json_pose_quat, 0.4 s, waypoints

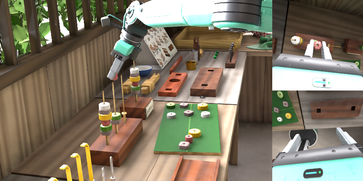R 472 -381 309, 0 0 -100, 0 -100 0, 110. L 775 151 255, 49 -6 -87, -12 -99 0, 22. Camera 476 1330 608, 18 -93 -32, -98 -17 -6
{"right": {"position": [0.472, -0.381, 0.309], "rotation": [0.000, 1.000, 0.000, -0.001], "gripper": 0.110}, "left": {"position": [0.775, 0.151, 0.255], "rotation": [0.016, 0.965, -0.059, 0.256], "gripper": 0.022}}

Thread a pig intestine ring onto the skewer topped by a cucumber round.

{"right": {"position": [0.472, -0.381, 0.310]}, "left": {"position": [0.780, 0.151, 0.237], "rotation": [0.015, 0.964, -0.058, 0.257], "gripper": 0.021}}
